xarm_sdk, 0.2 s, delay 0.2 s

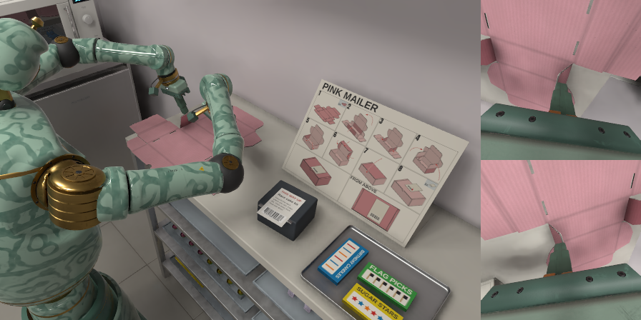R 605 -112 74, 23 17 -96, 12 97 20, 0. L 627 88 73, 19 -20 -96, 10 98 -19, 0. Base. Camera -86 -789 775, 58 50 -65, 65 -76 0
right.set_servo_cartesian([605.2, -111.6, 73.6, 168.2, 11.6, 170.8])
right.set_gripper_position(0)
left.set_servo_cartesian([626.8, 87.6, 72.6, -168.9, 11.7, 176.3])
left.set_gripper_position(0)
base.move(0.0, 0.0, 0.0)

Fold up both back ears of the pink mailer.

right.set_servo_cartesian([608.4, -86.1, 48.3, 158.8, 11.0, 168.9])
right.set_gripper_position(3)
left.set_servo_cartesian([624.8, 61.2, 47.3, -159.7, 10.9, 178.1])
